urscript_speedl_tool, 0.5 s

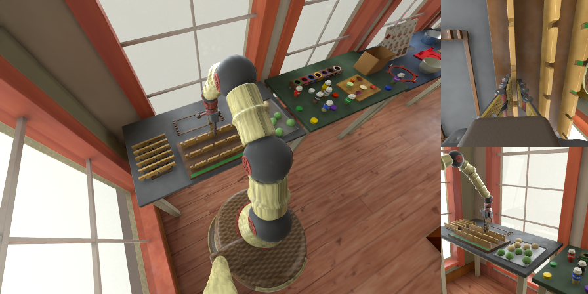R -37 861 612, 6 99 -12, 43 -13 -89, 10. Base. Camera 1726, 0 87 50, 100 0 0

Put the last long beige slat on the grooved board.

speedl(in_tool([0.000, 0.008, 0.016, 0.25, 0.01, 0.01]), a=5)
rq_move(255)
set_base([0.000, 0.000, 0.000])
